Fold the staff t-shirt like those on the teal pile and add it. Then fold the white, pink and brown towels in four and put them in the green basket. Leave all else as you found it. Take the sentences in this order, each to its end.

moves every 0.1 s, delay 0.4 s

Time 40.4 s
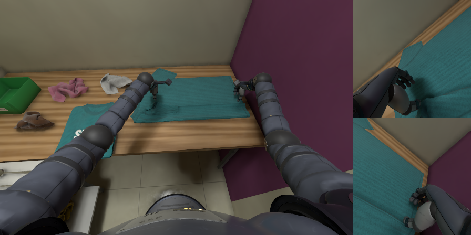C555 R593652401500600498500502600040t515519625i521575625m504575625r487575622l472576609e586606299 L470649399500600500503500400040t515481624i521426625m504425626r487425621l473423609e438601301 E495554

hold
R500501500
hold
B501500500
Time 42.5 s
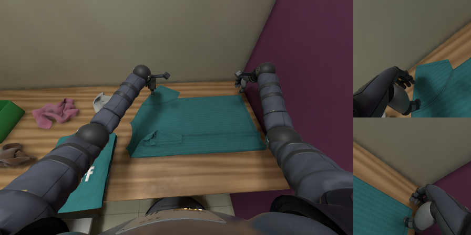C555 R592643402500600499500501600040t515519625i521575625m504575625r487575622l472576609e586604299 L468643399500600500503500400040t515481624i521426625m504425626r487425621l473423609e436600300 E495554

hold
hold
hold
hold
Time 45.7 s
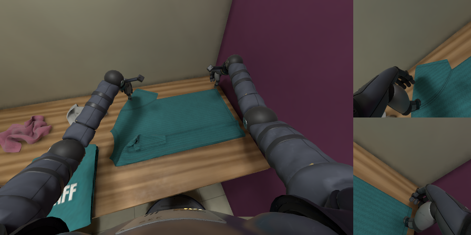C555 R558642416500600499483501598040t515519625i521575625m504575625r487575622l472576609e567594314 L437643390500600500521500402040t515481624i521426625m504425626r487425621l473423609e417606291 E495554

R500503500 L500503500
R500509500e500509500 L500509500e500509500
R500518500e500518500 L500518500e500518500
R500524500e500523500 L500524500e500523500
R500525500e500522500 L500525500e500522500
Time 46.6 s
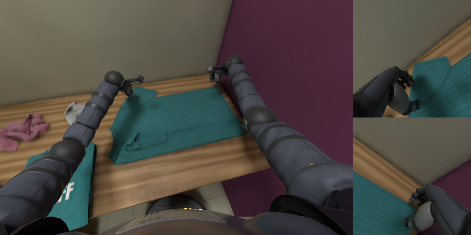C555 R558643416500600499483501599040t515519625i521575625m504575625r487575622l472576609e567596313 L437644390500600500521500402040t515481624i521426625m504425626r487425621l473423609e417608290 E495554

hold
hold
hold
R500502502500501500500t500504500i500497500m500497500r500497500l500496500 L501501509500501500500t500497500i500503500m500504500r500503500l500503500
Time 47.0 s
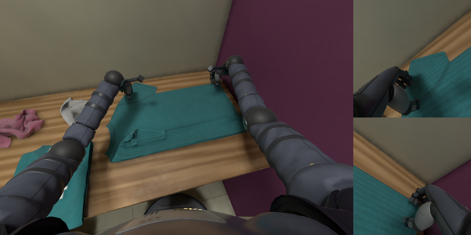C555 R558643416500600499483501598040t515519625i521575625m504575625r487575622l472576609e567595313 L437643390500600500521500402040t515481624i521426625m504425626r487425621l473423609e417606291 E495554

R500502504t500505500i500496500m500495500r500495500l500495500 L502501518500503500500t500495500i500505500m500505500r500505500l500505500
R500502505500502500500i500496500l500496500 L502501524500504500500
R501504506500502500500t500505499m500499500 L502502526500505500500t500496500
R501505506501503500500t501515497i500493499m500497499 L502503525501506500500t501486497i500507498m500504498
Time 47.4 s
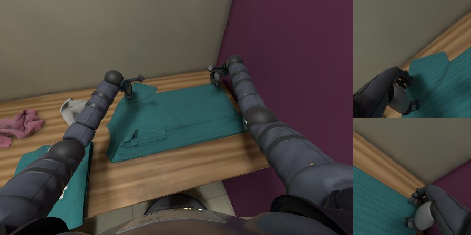C555 R558643416500600500483501599040t515519625i521574625m504575625r487574622l472576609e567594314 L437643391500600500521500402040t515481624i521426625m504425626r487425621l473423609e417606292 E495554

R500506504500503500500t500504499i500499500m500499500 L502504522501505500500t500498500i500502500m500502500
R500507503500503500500t501508498i500495499m500496499 L501506517500504500500t499502500i500499500m500499500
R500507502t499492502i500503501m500500501 L501508513500503500500t499507502m500498501
R501509501500502500500 L501510508501502500500
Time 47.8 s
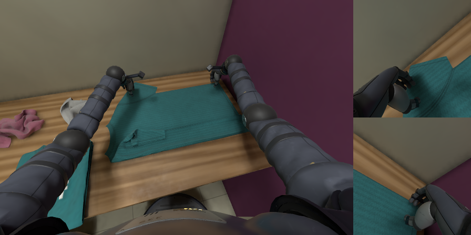C555 R558644418500600500486500599030t515525624i521570625m504571625r487570622l472572609e566591316 L438643401500600499514499401030t515475624i521431625m504430625r488430621l473428609e423598300 E495554

R500507501500502500500i500503501 L500508505501502500500
R500504500m500501500 L500505502
hold
hold
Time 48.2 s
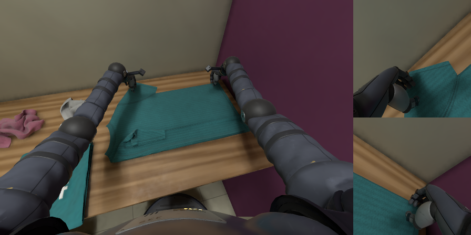C555 R558647419500600500489500599023t515530624i521567625m504568625r487570622l472572609e564588317 L438646408500600499509499400029t515475624i521431625m504431625r488430621l473428609e429593305 E495554

hold
R500502500 L500502500
R500505500 L500505500
R499507500 L500507500
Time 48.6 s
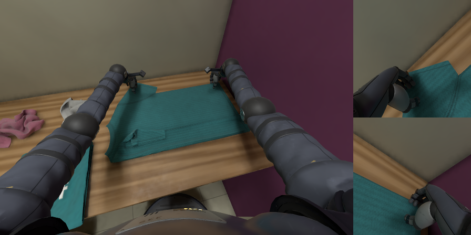C555 R558648420500600500491500600029t515525625i521569626m504569625r487570622l472572609e564588317 L438648409500600500507500400030t515476625i521431625m504430625r488430621l473428609e430592306 E495554

R500508500 L500507500
R500506500 L500507500
R500505500 L500505500
hold
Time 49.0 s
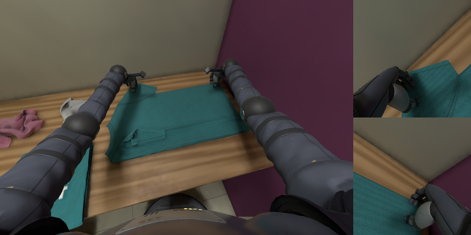C555 R558650420500600500491500600029t515525625i521569626m504569625r487570622l472572609e563587318 L438650409500600500507500400030t515476625i521431625m504430625r488430621l473428609e430592306 E495554

hold
R500506500t501500499 L500504500
L500505500i500500501
hold
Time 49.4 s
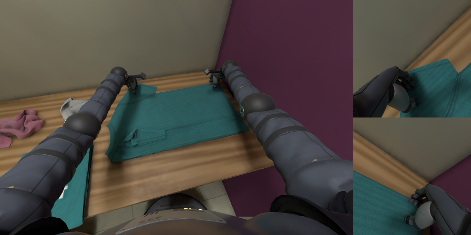C555 R558651420500600500491500600029t514525625i521569626m504569625r487570622l472572609e562584320 L438651409500600500507500400030t515476625i521431625m504431625r488430621l473428609e431592307 E495554

Rt501500500
Ri500500499 Lt500500499
hold
R500505499i500501500 Lt501500499i500499500
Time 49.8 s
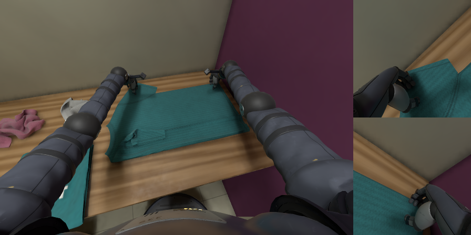C555 R558651421500600500491500600030t515524624i521569626m504569625r487570622l472572609e562584320 L438651409500600501507501400030t515476625i521431626m504431625r488430621l473428609e431592307 E495554

Rr500498500l500497500
Rt501505499i500498500m500499500r500495500l500495500
Rt501511498i500495499m500497499l500495500
Rt501513498i500494499m500496499 Lt500499501i500498500
Rt501514496i500493498m500496499r500498500l500498500 Lt500497501i500505500m500505500r500505500l500505500
R500505499t502523491i499487496m500492498r500498500l500498500 L500505499
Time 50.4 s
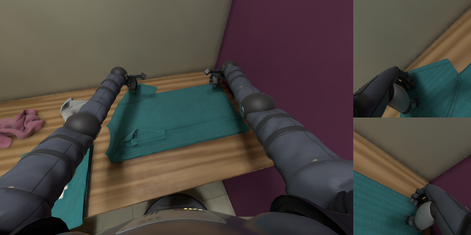C555 R558651420500600500491500600030t515524624i521569625m504569625r487569622l472570609e562585319 L438651409500600501507501400030t515476624i521432626m504431625r488430621l473428609e431592306 E495554

R500505498t503528486i499483494m500490497r500497500l500497500 L500506498t500495500i500505500m500505500r500505500l500505500
R501505497t503522489r500497500 L500506497t500494500i500506500m500505500r500505500l500505500
R501505497t503520490i500485495m501494498r500496500l500497500 L500506496i500506500m500505500r500505500l500505500
R501505497i500484495m501494499l500497500 Lt500495500i500506500m500505500r500505500l500505500
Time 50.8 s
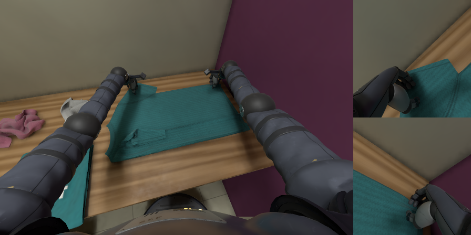C555 R558651420500600500491500600010t516538621i521562624m504565624r487564622l472566609e562585319 L438651409500600501507501400027t515475625i521433626m504433625r487432621l473430609e431592306 E495554

R501506497t503520489i499483494r500497500l500496500 L500506497t500494500i500506500m500505500r500505500l500505500
R500507497t503521488i499481493m500493498r500497500l501496500 L499506497t500494500i500506500m500505500r500505500l500505500
R501507497t503522488m500493498r500497500 L499506497t501494500i500506500m500505500r500505500l500505500
R501507496i499480493m500493498r500497500l500498500 L499507497t501493499i500507499m500505500r500505500l500505500
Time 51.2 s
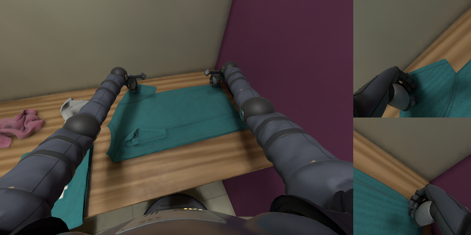C555 R558651420500600500491500600000t516546619i521560623m504558622r487560622l472563609e563589318 L438651409500600501507501400016t515470625i521440626m504439625r487439622l473437609e430593306 E495554

R501508496m500492497r500497500l500498500 L500507497t500493500i500507499m500505500r500505500l500505500
R501508496t504523487i498479492m500491497l500498500 L500506497t500493499i500506498m500505500r500505500l500505500
R502508496r500498500l500498500 L500507497t500493500m500505500r500505500l500505500
Rt505524487i500478491r500498500l500498500 Lt501495498i500503499m500502499r500505500l500505500
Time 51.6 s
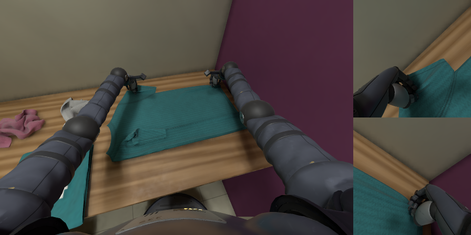C555 R558651419500600501491499600000t516547619i522559624m504557623r487557622l473558609e564591316 L439651408500600501507501400004t515465625i521446626m504445625r487445622l472443609e429594305 E495554

Rt505525486m501491496r500498500l500498500 L499507498t503479492i499511496m501505497r500503500
Ri500477491 L499507498t505465483i498519492m501509495
Rm501490496r500499500l500499500 Lt506457476i497524488m501512494
Rt505526485r500499500l500499500
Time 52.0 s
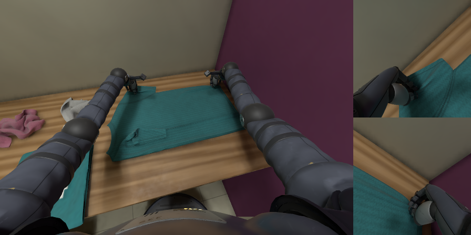C555 R558651418500600501491499600000t515547619i520559625m504556624r487554622l472556609e565593315 L439651407500600501507501400000t514463626i521449626m504449626r487451622l472449609e429595304 E495554

Rm501489496r500498500l500498500
R500508498m501489495 Li498525487
hold
Rt504526485
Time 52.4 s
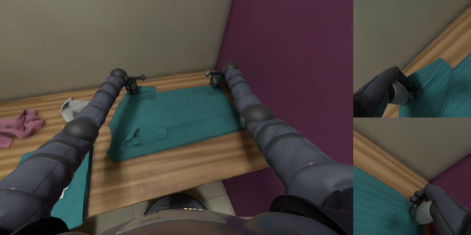C555 R559651418500600501491499600000t515548620i524556625m504556624r487552622l472554609e565593315 L439651407500600501507501400000t514460625i521448626m504449625r487453622l472452609e429596304 E495554

hold
hold
R500507498500500500500i493481491m500488495r500499500l500499500 L499504499
R500505498 L500501499
